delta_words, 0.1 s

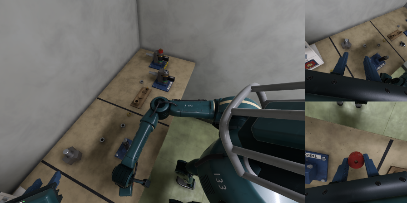R -106 753 85, -2 100 -1, 4 -1 -100, 37. L -297 453 58, -28 71 65, 92 1 39, 40. Base. Camera 819, 0 80 60, 100 0 0

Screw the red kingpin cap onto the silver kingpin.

R right 25 up 22 away 45 cw 4 close 37 L right 0
